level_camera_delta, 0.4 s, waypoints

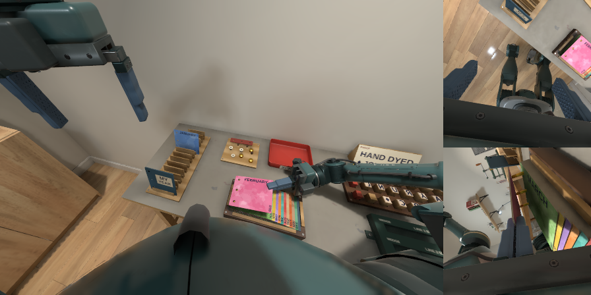R 158 429 233, -97 17 -16, 19 98 -5, 1. L -184 128 189, 0 100 0, 99 0 14, 110. Base. Head -8 47. Camera 528, 0 73 69, 100 0 0

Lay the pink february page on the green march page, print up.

R500510500499500496499 L500500500 B500500500
